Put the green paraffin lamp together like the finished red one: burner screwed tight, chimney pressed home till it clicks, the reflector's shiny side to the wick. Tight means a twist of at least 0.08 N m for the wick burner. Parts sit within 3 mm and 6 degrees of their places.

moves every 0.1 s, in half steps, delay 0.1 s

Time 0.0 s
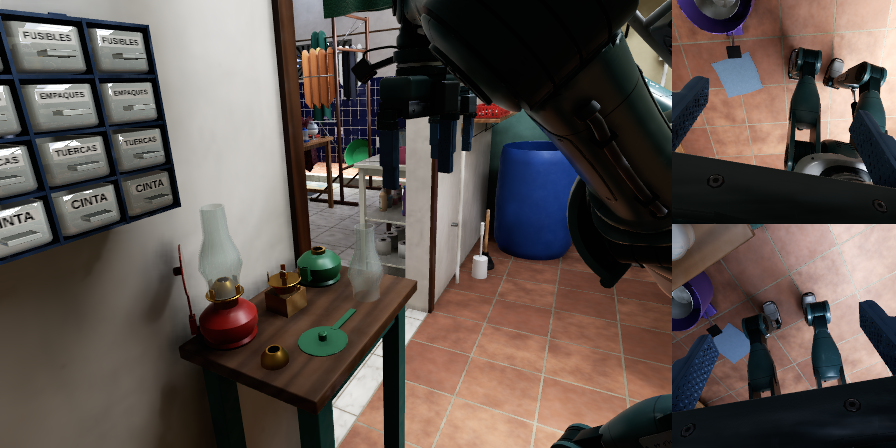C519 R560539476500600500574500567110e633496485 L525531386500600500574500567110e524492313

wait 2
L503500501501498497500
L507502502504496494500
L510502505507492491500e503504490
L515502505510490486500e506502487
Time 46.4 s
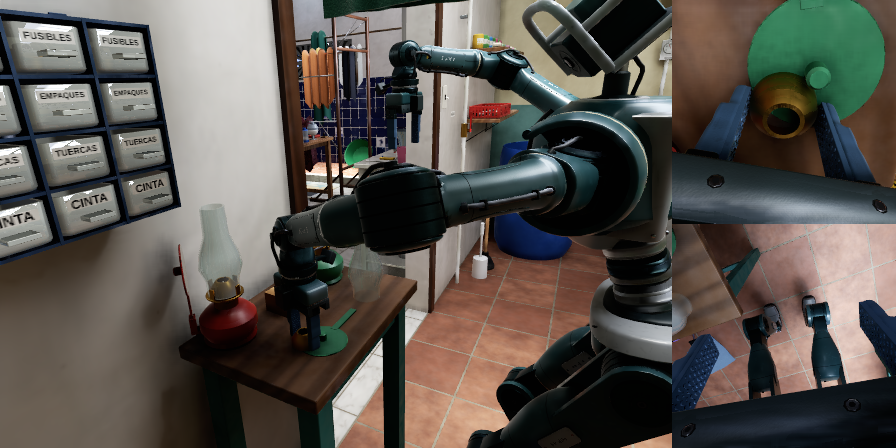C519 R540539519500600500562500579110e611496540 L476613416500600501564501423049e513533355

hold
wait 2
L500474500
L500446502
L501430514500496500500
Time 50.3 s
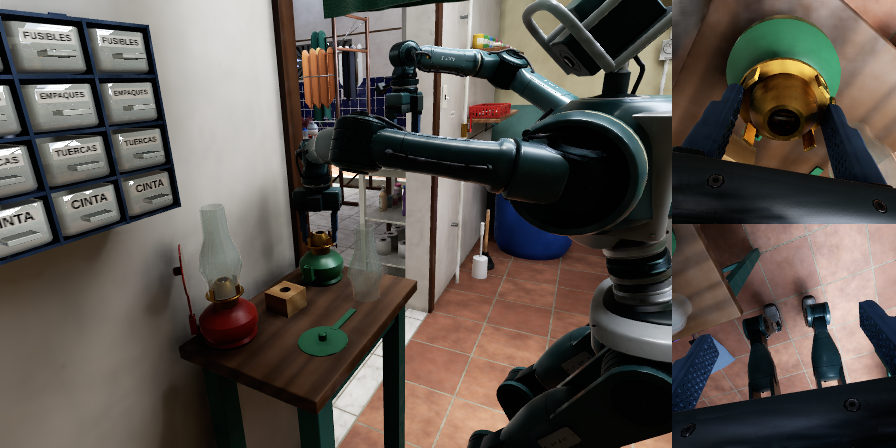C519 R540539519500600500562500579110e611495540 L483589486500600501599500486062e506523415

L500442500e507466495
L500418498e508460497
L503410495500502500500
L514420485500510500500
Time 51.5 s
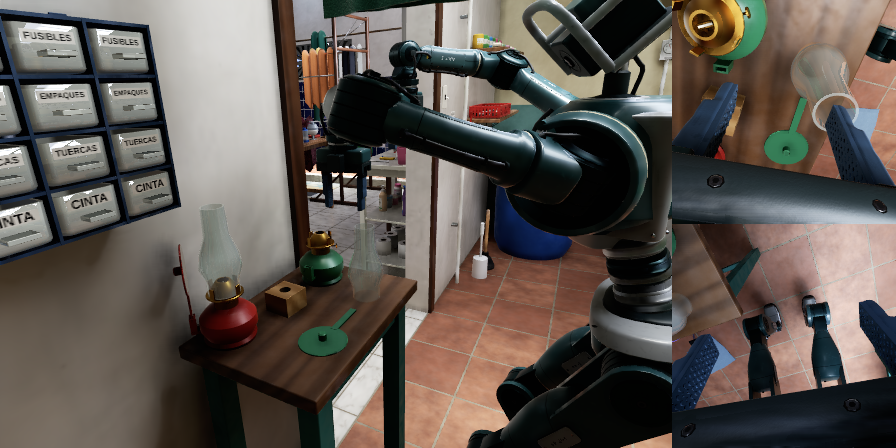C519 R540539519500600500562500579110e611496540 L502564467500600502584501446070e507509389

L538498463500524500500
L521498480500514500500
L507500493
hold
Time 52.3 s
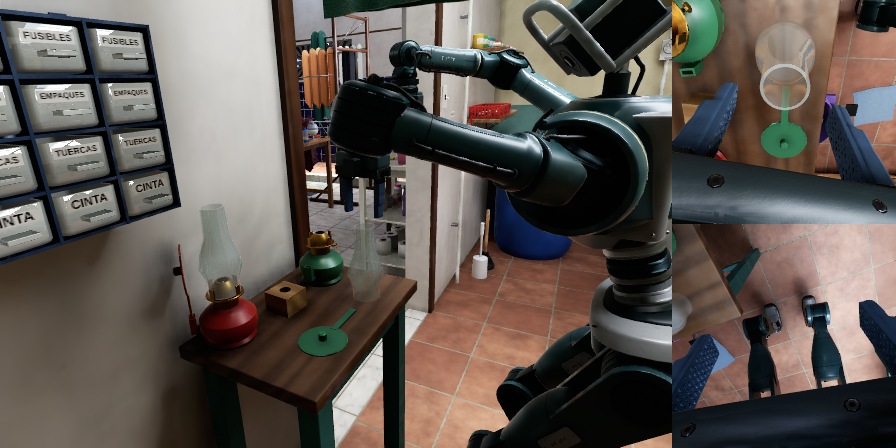C519 R540539519500600500562500579110e611496540 L509568460501600501574500433070e506512384

L502564502500508500500e494516503
L502560500500506500500
L500552500500504500500
L500540500
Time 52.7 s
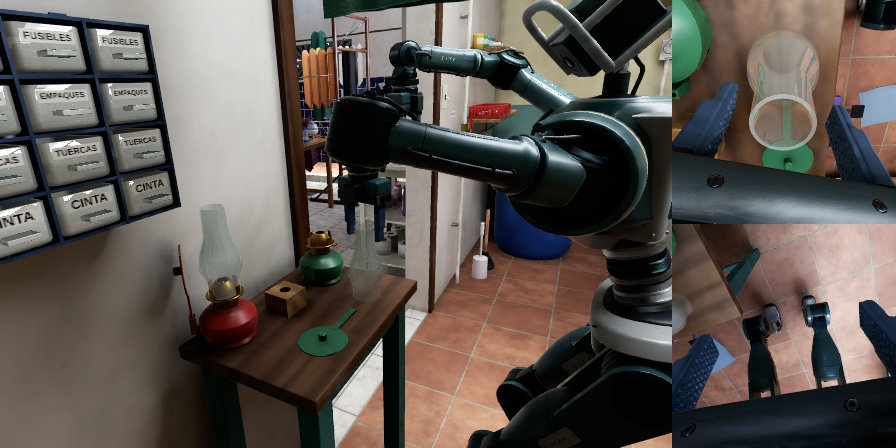C519 R540539519500600500562500579110e611496540 L509581460501600501571500430070e505516385

L502526500
L500512500
L500504500
hold
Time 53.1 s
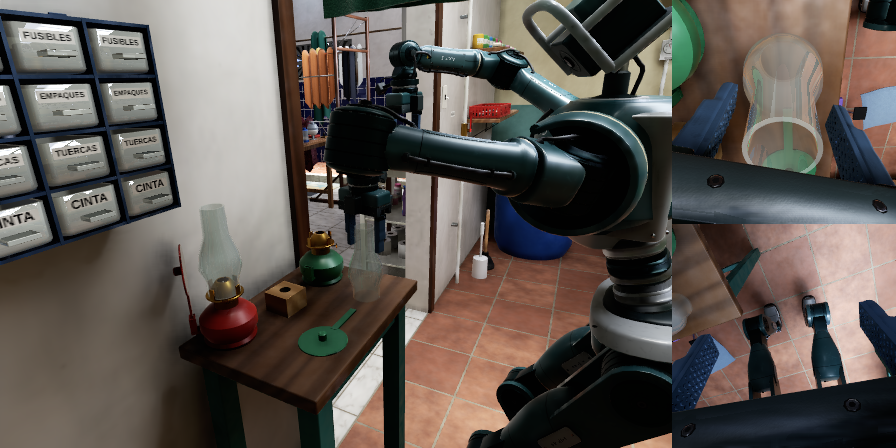C519 R540539519500600500562500579110e611496540 L509585460501600501571500430070e505518386

L500500500500500500463
hold
hold
hold
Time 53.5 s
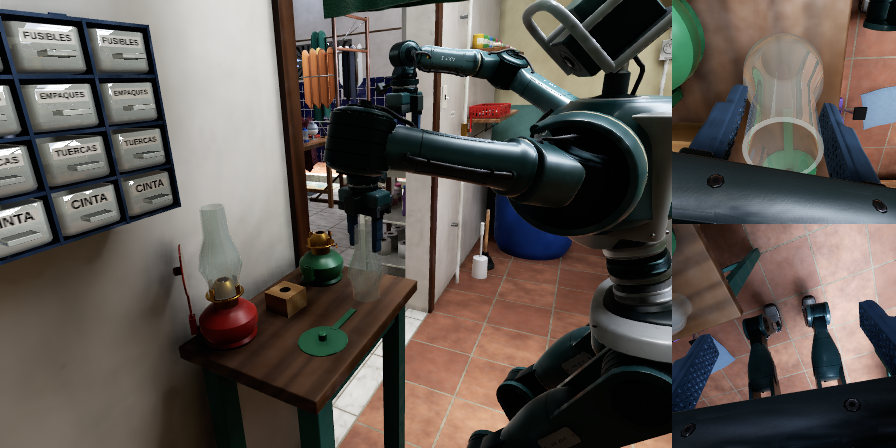C519 R540539519500600500562500579110e611496540 L509585460501600501571500430047e505518386

hold
hold
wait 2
L500474500
L500446500
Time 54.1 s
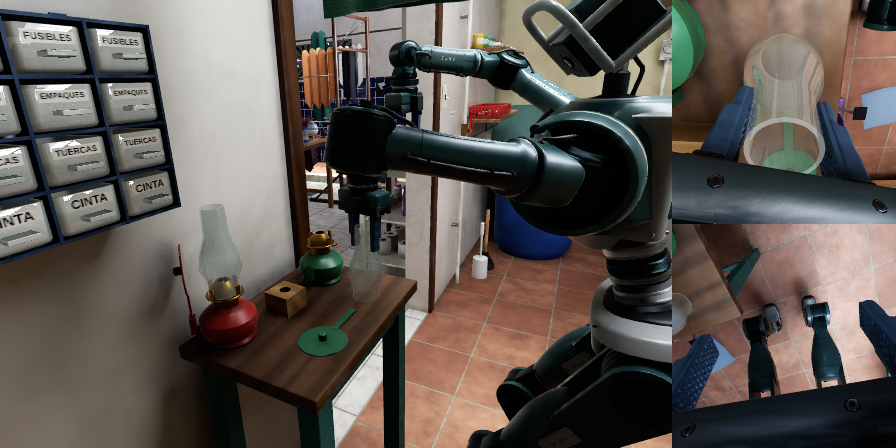C519 R540539519500600500562500579110e611496540 L509583460501600501571500430046e505517386

L497422505
L493410507e511462504
L485408517e511460514
L475412529e509464529
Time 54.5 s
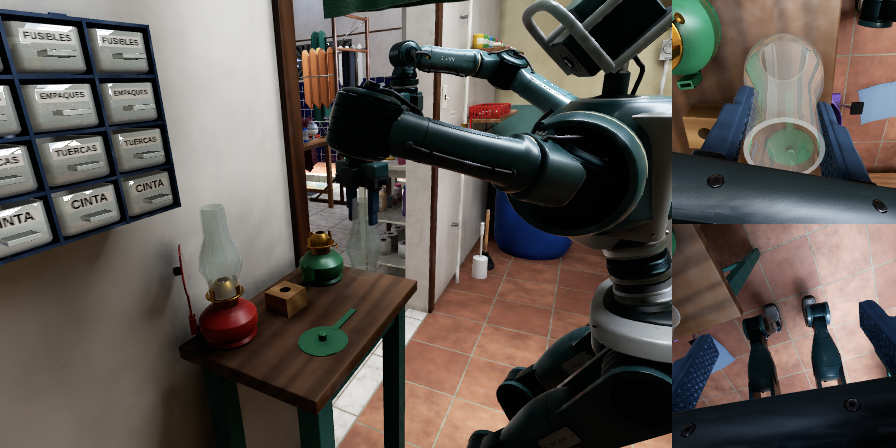C519 R540539519500600500562500579110e611496540 L508565462501600501571500429046e507510386

L463422541e506470544
L453430551e506474556
L443448557e506482568
L438468560e507492574
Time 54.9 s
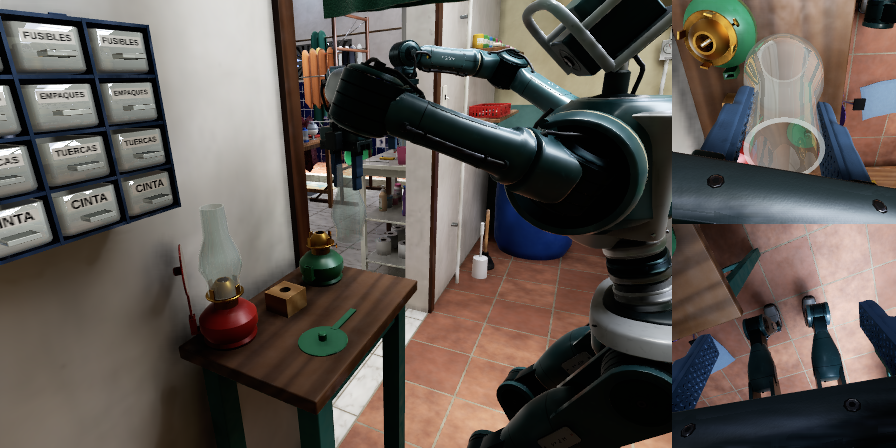C519 R540539519500600500562500579110e611495540 L498550472501600501571500429046e508505398

L434490561e506504576
L437506556e507508574
L447518546
L463524531
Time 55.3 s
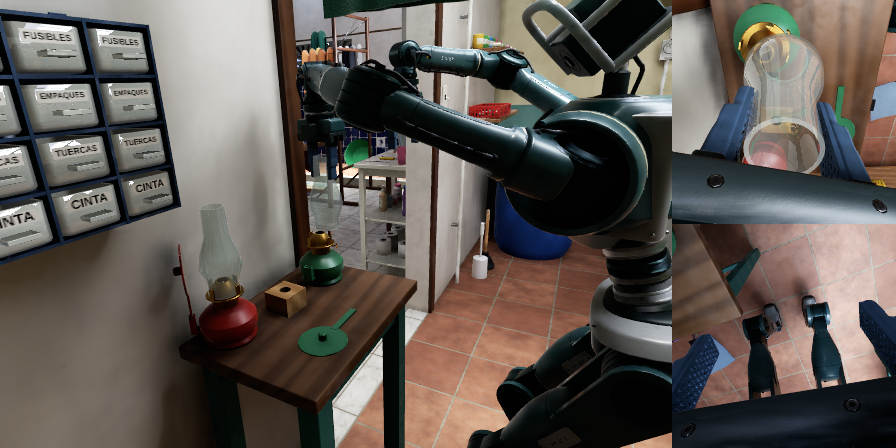C519 R540539520500600500562500579110e611495540 L485550484502600501571500429046e510506414

L481518516
hold
hold
hold
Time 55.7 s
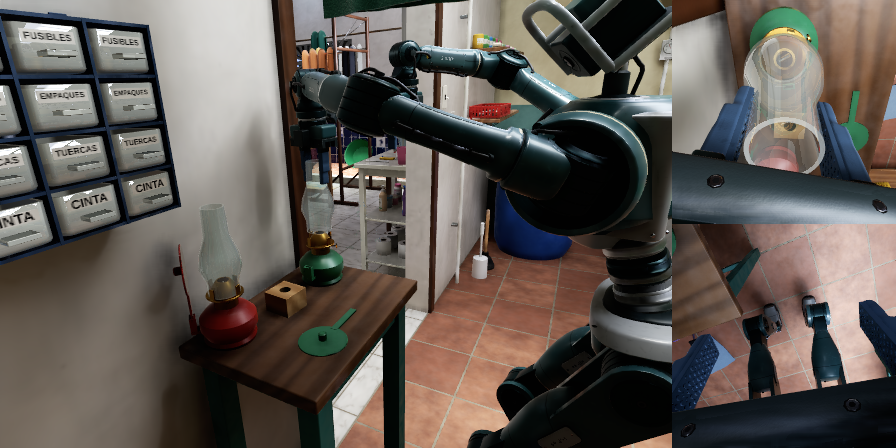C519 R540539519500600500562500579110e611496540 L483552486501600502571501429046e510508417

L498508498
L497516496
L499520496
L500516498
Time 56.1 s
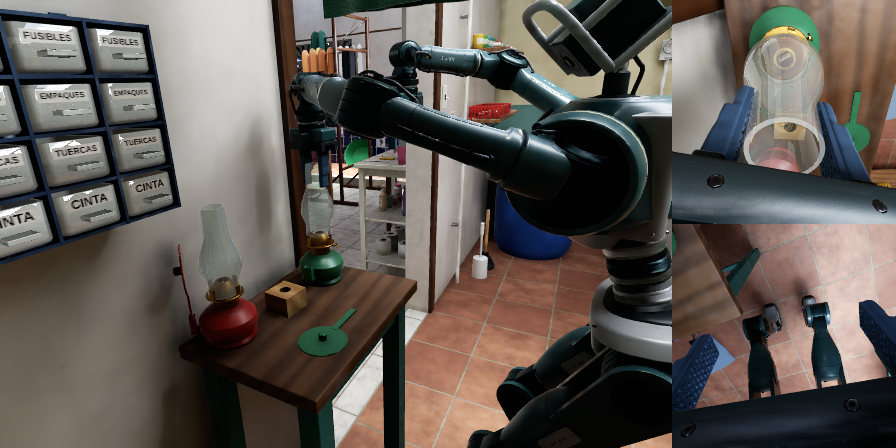C519 R540539519500600500562500579110e611496540 L482555486501600502571501429046e509509416

L500508500
hold
hold
L502508500
L502516500
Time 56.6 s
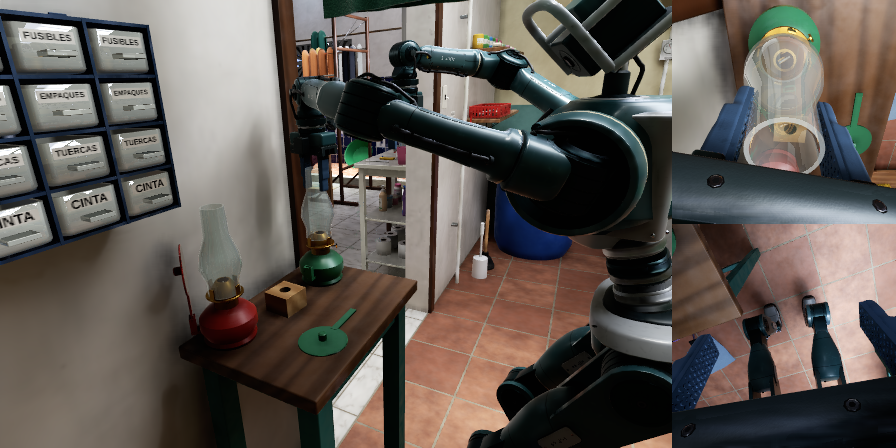C519 R540539519500600500562500579110e611496540 L482556486501600502571501429046e509510415

L500518500
L498514500
L500514500
L500514500
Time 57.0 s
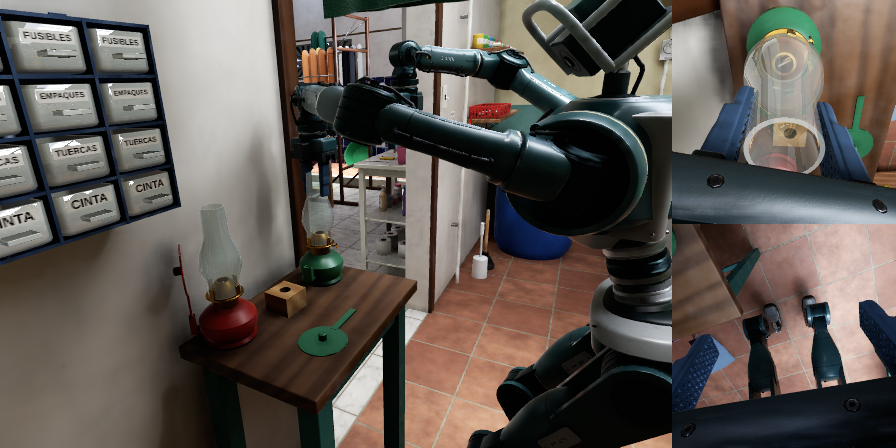C519 R540539519500600500562500579110e611496540 L482560486501600502571501429046e508512415

L500520500
L498526500
L498526500
hold
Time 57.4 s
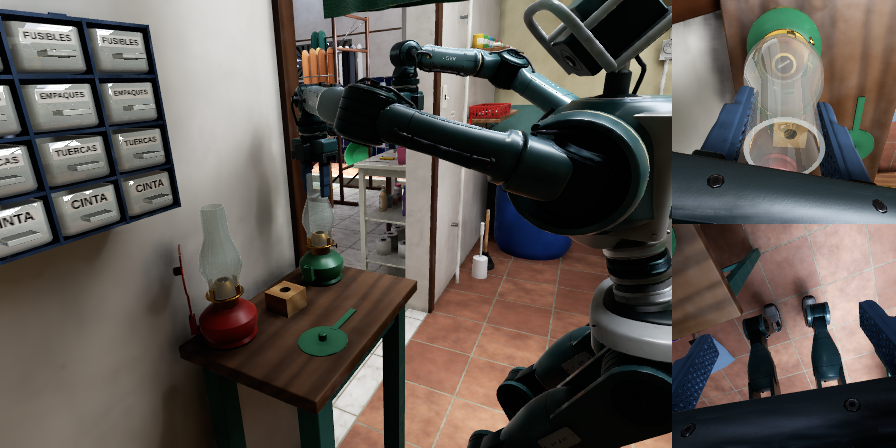C519 R541539519500600500562500579110e611495540 L483560486500600502571501429046e508512415

L498516500
L498508500
L498500500
L500494500
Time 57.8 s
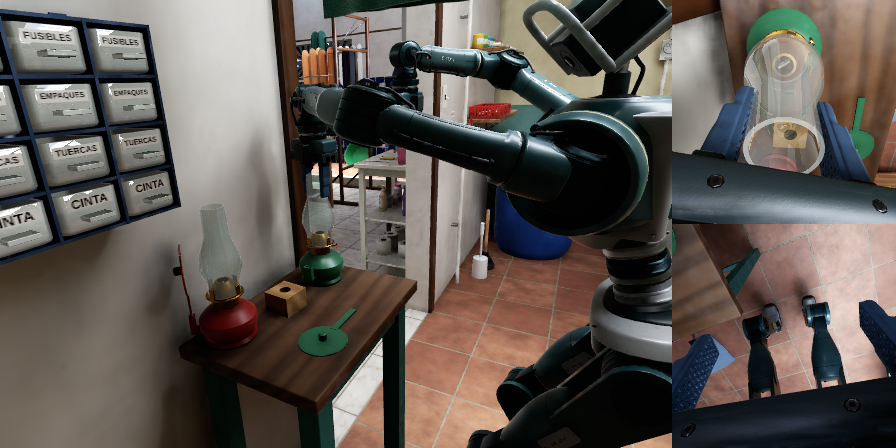C519 R540539519500600500562500579110e611496540 L483560486501600502571501429046e508512415

hold
hold
hold
L500496498
L500500498500500500519
